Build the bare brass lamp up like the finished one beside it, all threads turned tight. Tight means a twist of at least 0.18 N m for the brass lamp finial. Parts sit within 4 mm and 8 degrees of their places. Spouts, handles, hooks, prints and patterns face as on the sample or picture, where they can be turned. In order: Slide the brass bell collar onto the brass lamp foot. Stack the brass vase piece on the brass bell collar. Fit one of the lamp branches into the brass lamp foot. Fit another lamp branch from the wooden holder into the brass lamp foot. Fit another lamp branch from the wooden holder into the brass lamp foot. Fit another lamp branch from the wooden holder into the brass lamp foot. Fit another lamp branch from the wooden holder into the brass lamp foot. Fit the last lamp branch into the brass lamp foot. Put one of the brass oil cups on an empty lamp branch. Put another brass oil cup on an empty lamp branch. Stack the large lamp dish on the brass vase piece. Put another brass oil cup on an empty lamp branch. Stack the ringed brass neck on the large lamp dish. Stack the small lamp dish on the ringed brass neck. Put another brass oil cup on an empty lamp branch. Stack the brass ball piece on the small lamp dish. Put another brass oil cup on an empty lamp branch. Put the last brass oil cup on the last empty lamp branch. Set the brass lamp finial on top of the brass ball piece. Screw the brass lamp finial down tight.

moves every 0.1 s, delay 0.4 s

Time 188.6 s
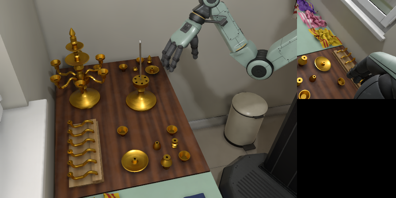C542 R537669499500600500421500439115t519487648i527625649m505626650r484626645e616670496

hold
R498505497
R495513492
R493521487
R490526483499501500500
R487532480499502500500
R485536477498503499500
R485539476497504499500
R484539476496506499500
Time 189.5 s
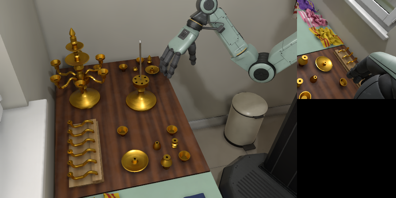C542 R534677494501600499421500439115t519487648i527625649m505626650r484626645e618672492

R484539475494508498500
R484539476492510498500
R486536480491511497500
R489530484490511497500
R491525488491509497500
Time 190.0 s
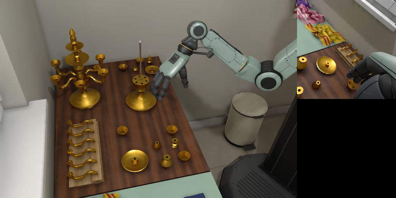C542 R526699480505600492415500447115t519487648i527625649m505626650r484626645e622676485

R494522491493506497500
R496515494
R499506497499501500500
hold
hold
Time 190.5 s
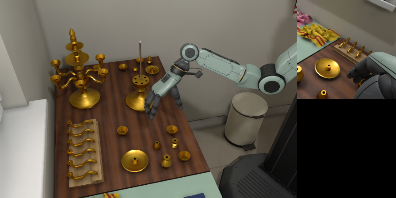C542 R520715471509596475407499462115t519487648i527625649m505626650r484626645e624677483

hold
Rm500498500
Ri497500500m500477498r500488501
R500500500i495500500m501448482r500451492
Ri493500499m502436455r501430465
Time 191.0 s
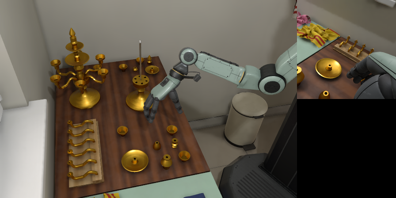C542 R520717470509596474407499463115t519487648i527625649m505626650r484626645e624677482

Rm502454450r503441438
Rm502480465r502473445
Rm501496486
Rm500498492
Ri499500500m500500494
R497505496499501500500t500503501i500497500
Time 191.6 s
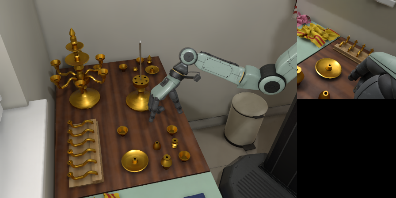C542 R520717470509596474407499463082t519487647i520621650m507555602r485549597e624677482

R492513489498502499500t500507501i500494500
R488520482496504498500t500510501i500491500
R485523478494506498500t500511500i500491500
R486525478493507499500t500510500i500490500
R488526481494507500500t500510500i500490500
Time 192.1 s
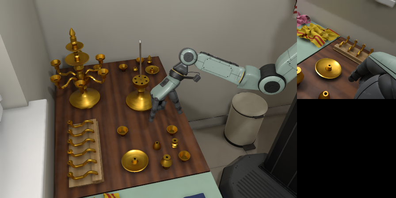C542 R519718469509596473407499464078t520488648i519618650m508553590r487549580e623677482

R492524485496505500500t500510500i500489500
R495519491498503500500t500511500i500489500
R497513496499502501500t500511500i500489500
R499506498t500510500i500496500
R500502499t500499500i500499500
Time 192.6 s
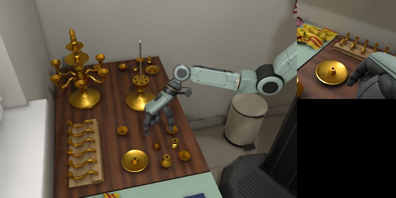C542 R512732457510592462403499474053t520505649i520602650m508553590r487549580e619675479

Rt500506500i501491499m500500499r500500498
R500500500t499500500i500498500m500500501r500500499
Rt500504500m500500501
Rt500502500m500500501r500500501
R501502499t500503500
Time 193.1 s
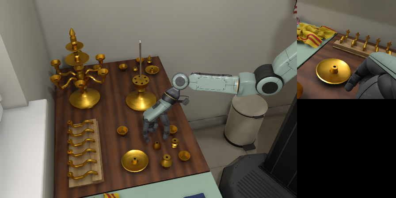C542 R511737455508591460403499476037t520516649i520592650m508553589r487549580e619675479

R501506498499501500500
R501510497
R500513498
R500513500
R500511500
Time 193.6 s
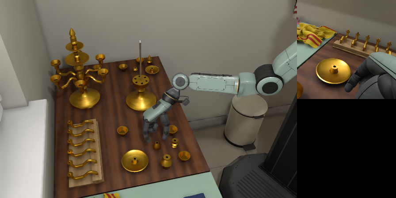C542 R511737455508591460403498477031t519521649i520590650m508553590r487549580e619675479

R500508500
R500505500
R500503500
hold
hold
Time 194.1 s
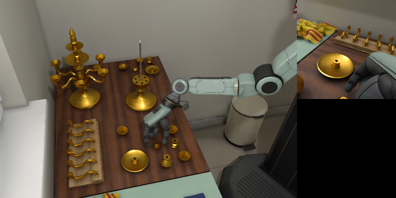C542 R511744455508591460403498477030t519522649i520590650m508553590r487549580e618674479

Ri499499500
Rt500504500i500496500
Rt500505500i500494500
Rt500505500i500494500
Rt500505500i500494500
Rt500505500i500494500
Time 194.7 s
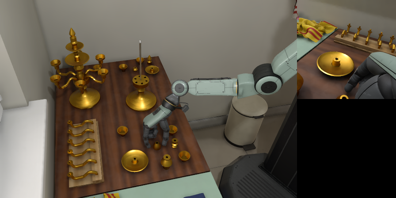C542 R511745455508591460403498477029t519523649i519589650m508552590r487549580e618674479

Rt500505500i501494500
Rt500501500i501494500
Rt500499500i501494500
Rt500505499i500495499m500500499
Rt501514497i501489497m500500497r500500497
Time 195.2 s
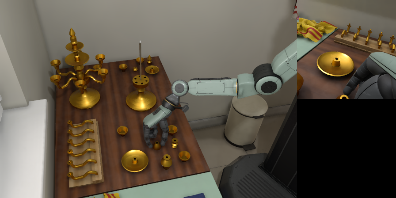C542 R511745455508591460403498477017t520530649i520580650m508552590r487549580e618674479

R501500500t502522494i503484494m500499496r500500496
Rt502523494i503482494m500500496
R500498500i503480493m500500496r500500497
R500496500m500500496r500500497
R500489501m500500496r500500497
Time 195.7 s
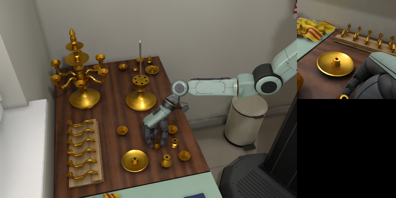C542 R511745455508591460403498477013t519532649i521576650m508552587r487549577e618674479

R499480501m500500496r500500497
R498470503m500500496r500501497
R497462505
R496455510500501499500m500500497r500501497
R494451514
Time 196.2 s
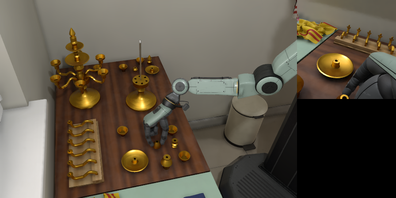C542 R511740455508591460403498477013t519532649i521576650m508553581r487549573e619675479

R492450518501501500500m500501498r500501498
R490451522501502500500
R490453525500502499500t503522494m500501499r500502499
R490453527500502499500
R490455529500503500500
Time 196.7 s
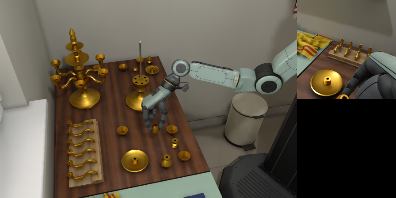C542 R508716461507592460402498479013t519533649i521576650m508553577r487550569e617674481

R490457531501503500500
R491459532501503500500
R490459534500503500500
R490461536500503499500
R491463538500504500500
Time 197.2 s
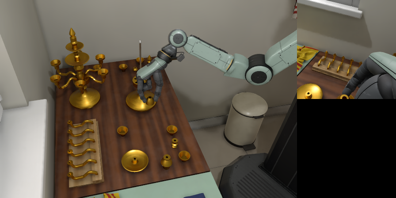C542 R502691476505592461401499484013t519533649i521576650m508554576r487552568e608666488

R492465540500504500500
R493465541500504500500
R493467542500504500500
R494470543500505500500
R495474543500505500500
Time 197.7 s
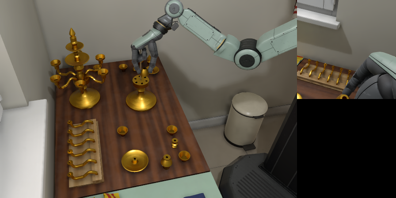C542 R497670497503592461400499491013t519533649i521576650m508554576r487552568e598654499

R496478540499504501500
R498486533499503501500
R499495525500503500500
R500499515
R500500507
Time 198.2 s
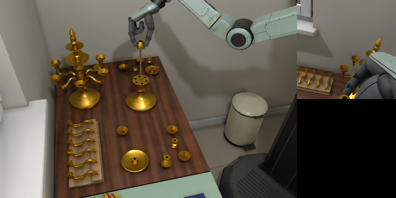C542 R493654520499591459400499500013t519533649i521576650m508554576r487552568e593640512

R500499502500501501500t504521494i503480494
hold
hold
hold
R500501500
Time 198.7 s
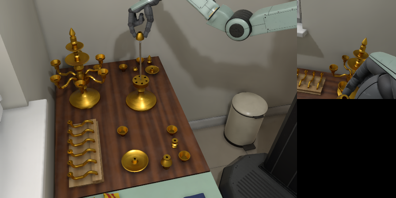C542 R492653528498591459400499503013t519533649i521576650m508554576r487552568e592637516

R501503500
R501503500
R501503500
R501503500
R500504499
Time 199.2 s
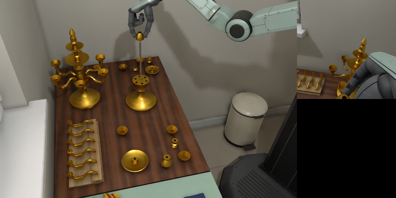C542 R492654528497591459400498503013t520533649i521577650m508554576r487552568e593637516

R500505499
R500507500
R500510500
R501514500
R501519500
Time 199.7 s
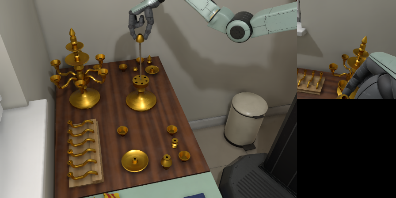C542 R492657528497591459400498503013t520533649i521577650m508554576r487552568e593639516

R500524500
R500531500
R500535500
R501537500501500500500
R501537499
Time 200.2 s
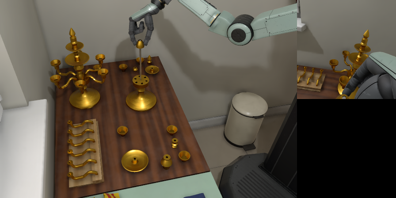C542 R492666528497591459400498503013t520533649i521577650m508554576r487552568e595642515

R500537499
R501537500
R501537500
R500536500
R500531500
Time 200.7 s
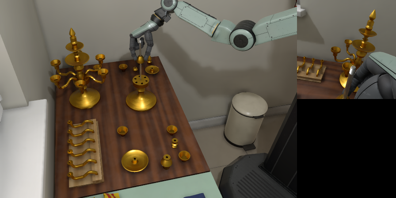C542 R492687528498591459400499503013t520533649i521576650m508554576r487552568e598647513

R501524500
R501517500
R500511500
R500507500
R500504500
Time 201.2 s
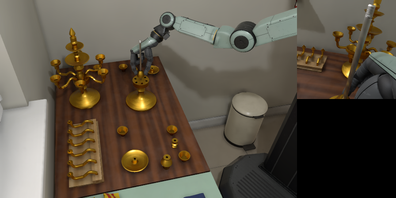C542 R492706528498591459400499503013t520533649i521577650m508554576r487552568e598647513

hold
hold
hold
R501500500t501511498i502489497
R501500500500499500500t499500500i500499500
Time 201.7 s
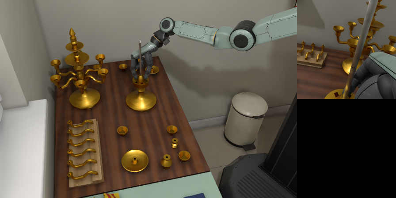C542 R492710528498591459400499503013t520533649i521577650m508554576r487552568e598646513

Rt500499500i500501500
R500499501500501500500
R500497502t501500500i500501500
R501495504t501499500
R503490509t500496500i499505500m500500501r500500501
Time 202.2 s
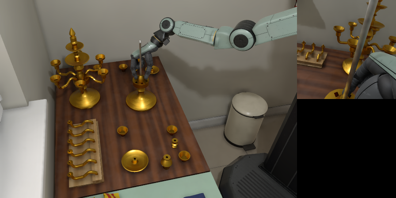C542 R492710528498591459400498502016t520531649i520578651m508554576r487552568e598646513

R506486514t500493500i499509500m500500502r500498505
R515483516499501499500t499491500i499510500m500498509r500497508
R524484514499502499500t500494500m500499510r500497508
R528491504500503500500t500498500m500499509r500499506
R529498491500503500500m500500505r500500504
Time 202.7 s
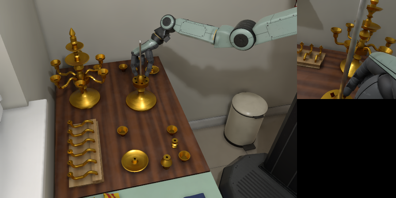C542 R493706532497591460400498503022t520527649i520583651m508554577r487551569e599646515

R529503484499503499500
R527507474499504499500m500501502
R526510464499504499500
R523512456500503499500
R519513451500503499500
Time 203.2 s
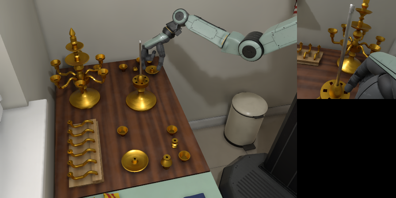C542 R508702533495591459400499509030t520522649i519590651m508552588r487549579e612662510

R515513450500503500500
R511513449500503500500
R509513449499503499500
R507512449500503500500
R504511448500502500500
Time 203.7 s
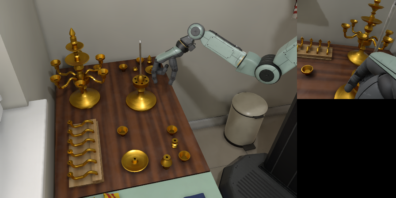C542 R520708509492592460401499517030t520522649i519590651m508553589r487549579e629678493

R503511448500502500500
R501511449500502500500
R500512449500502500500t499500500
R499511449500502500500
R498511448501502501500
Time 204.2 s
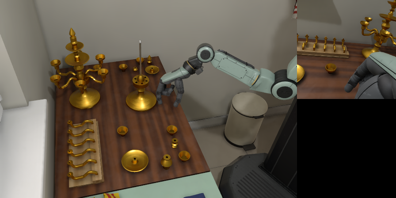C542 R524714481491592461403499522030t520522649i519590651m508553589r487549579e641684480

R497511449501502501500
R496511449500502500500
R495511453
R494511458500501500500i500500499
R495510467
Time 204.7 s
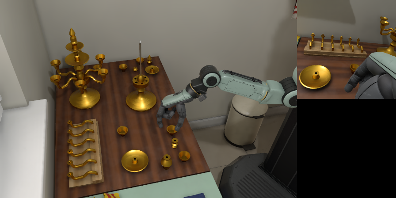C542 R524721452489592464404499526030t519522649i519590651m508553589r487549579e645685471

R497509477500501501500
R499507487
R499503494
R499501498
hold
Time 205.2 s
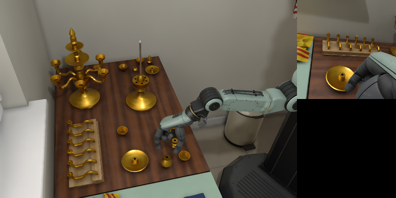C542 R521727431488593464404499529030t519522649i520590650m508553590r487549579e642684466

hold
R500503501501500500500t500501500
R501507501t500503500i500497500
R500510500t501506499i501496500m500500499
R500512500t500502500i500500501m499500500
R500512500t500501500i500499500
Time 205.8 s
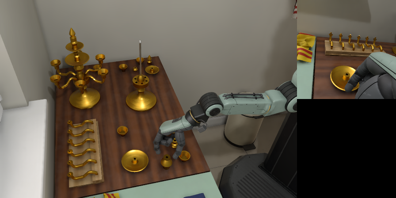C542 R521728429488593464404498529030t519522649i520590650m508553590r487549579e642684465

R500510500t500507499i500493499m500500499r500500499
R501506500t499500500i500498500m500500501r500499501
R500503500t500498500m500500501
Rm500500501
Rt500498500
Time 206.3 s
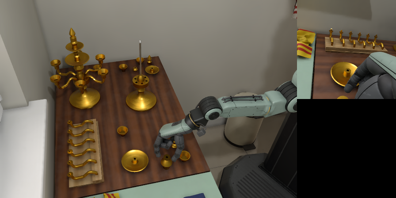C542 R521734430488593465404498529025t520526649i520588650m507553589r487549579e642684465

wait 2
Rt500504500i500495500
Rt500505500i500494500
Rt500505500i500494500
Rt500504500i500494500
Rt500504500i501494500
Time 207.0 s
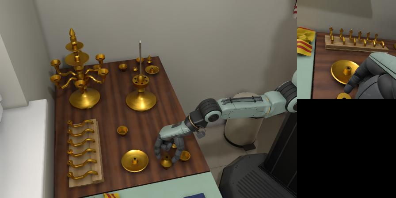C542 R521735430488593465404498529025t519525649i520586650m508553590r487548580e642684465

Ri501493500
Rt500504500i501494500
Rt500499500i500494500
Rt500502500i500497499
Rt501506499i501494498m500500498r500501498
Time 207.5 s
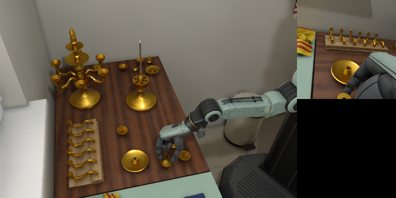C542 R521735430488593465404498529013t520532649i521577650m508553590r487548580e642684465

R501499500t501507498m500499496r500500496
R501497500t500508498i501492498
R500491501i501491498m500500496r500500496
R499482503t500506499i501493498m500500496r500500497
R497473508500501501500t501508499i501492498m500500496r500500497
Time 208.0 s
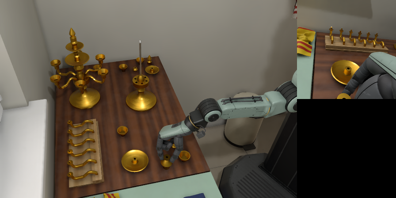C542 R521735430488593465404498529010t520534649i521573650m508553589r487549579e642684465

R496466515500502500500t502510498m500500496r500500497
R495462521500503500500t502511497i501491497m500500496r500501497
R493460526500504500500t502512497i502489496m500500496r500501497
R492460531500505500500t502512497i502488496m500500497r500501497
R491461533500505500500m500501497
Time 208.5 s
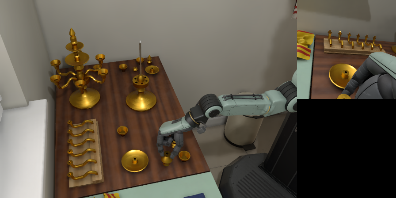C542 R520727432487593465405498530008t519534649i521571650m508552582r487548573e641684466

R491463534500505500500r500501498
R490463534500505500500m500501498r500502499
R491463535500505500500
R491464536500505500500
R491465536500506499500
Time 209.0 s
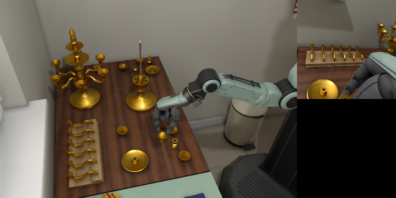C542 R516706448484593466408498538007t519536648i521571650m508553577r487550569e635682469

R490464537500506499500
R490465537501506500500
R491466537501506500500
R491467537500506500500
R491467537500506500500
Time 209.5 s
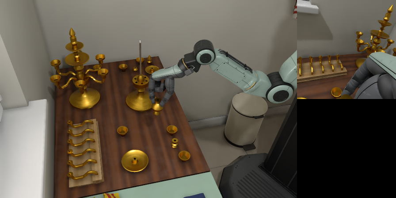C542 R510686468481593468412498548007t519536648i521571650m508554575r487551568e623677474

R491467538500505500500
R490467538501506500500
R490467538501506500500
R491468538500506500500
R491469540500506501500
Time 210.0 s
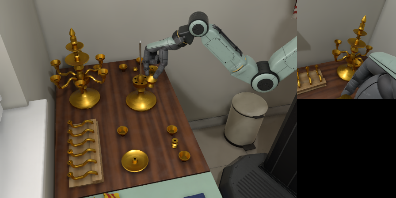C542 R504669489477593470418499557007t519536648i521571650m508554575r487551568e610669482

R491470540501506501500
R491473538501506500500
R492476534500506500500
R494483529500505500500
R495491521501503500500
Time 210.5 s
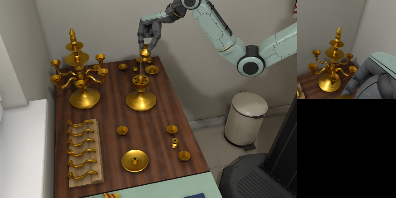C542 R497652511474593473425498566007t519536648i521571650m508554575r487551568e599657493

R497497513501502501500
R499498506
R501499502500501500500
hold
hold
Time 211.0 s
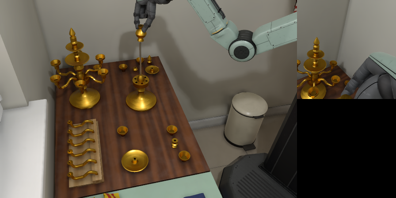C542 R493643527472593475431498572007t519536648i521571650m508554575r487551568e594649500

hold
hold
Rt503513497r499500499
hold
hold
R500498499502500498500
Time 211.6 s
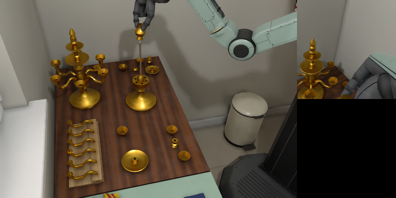C542 R493644528472593476431498573007t519536648i521571650m508554575r487551568e594649500

R499498498504500496500
R498498497505500495500
R498499497505500495500
R499500498503500497500
R501502499
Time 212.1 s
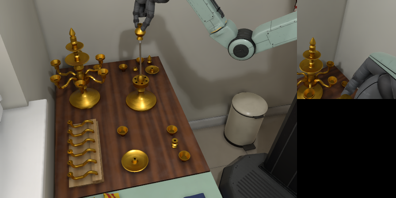C542 R492644528475594479431498573007t520536649i521571650m508554575r486551567e592648499

R502503500
R501503500
R500504500
R501507500
R501509500
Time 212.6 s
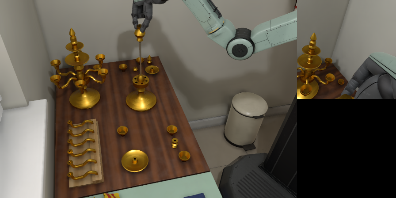C542 R492645527479596483431498573007t520536649i521571650m508554575r486551567e591647497

R501512500
R501520500498500502500
R502529500496500505500
R502533501495500506500
R502532501495500505500
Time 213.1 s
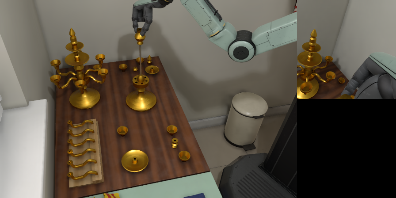C542 R492651527479596483431498573007t520536649i521571650m508554575r486551567e593649497

R502525500497500503500
R501519499499500502500
R501519499
R501523500
R501529500
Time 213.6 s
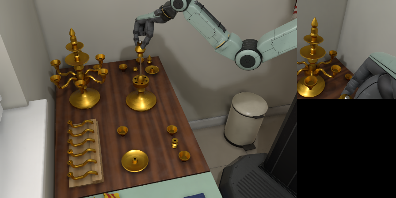C542 R492668527472593476431498573007t520536649i521571650m508554575r486551567e602659497

R500532500
R500528499
R501522499
R501515500
R501510500
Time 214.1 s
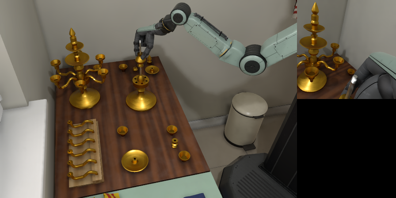C542 R492683527471593476431498572007t520536649i521571650m508554575r486551567e607664495

R501504500
R501502500
hold
hold
hold
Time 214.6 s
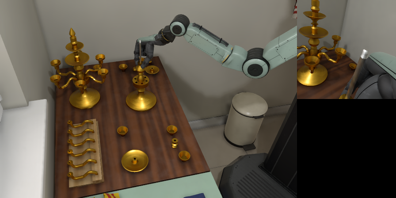C542 R492692527471593476431498573007t520536649i521571650m508554575r486551567e610666494

R500500499500499500500t501506498i501494498
Rt499500500i500499500
Rt500499500i500501500
R501498500500501500500
Rt501500500i500501500
R501499500t501499500
